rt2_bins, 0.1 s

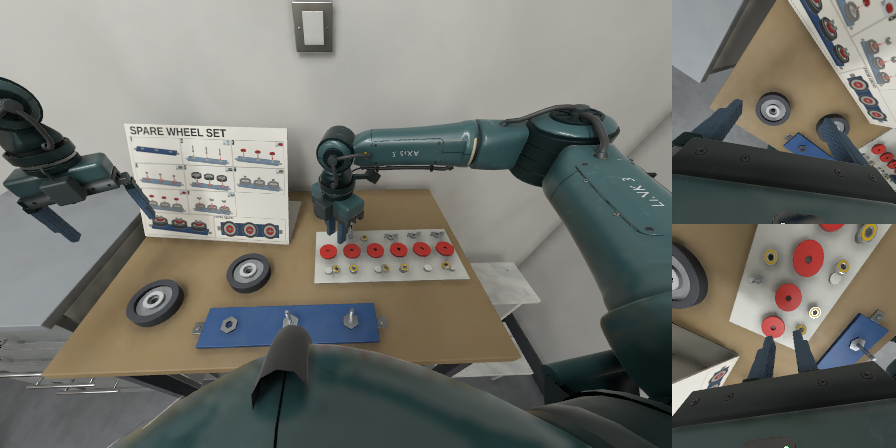R 460 -76 100, -1 1 -100, -84 -54 0, 26. L 482 352 187, 0 -1 -100, 34 -94 1, 110. Base. Head -10 45. Camera 110 -14 484, 70 -12 -70, -17 -99 0

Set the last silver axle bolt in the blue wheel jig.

0 141 118 127 128 128 128 195 127 131 127 128 128 128 0 128 128 128 128 128
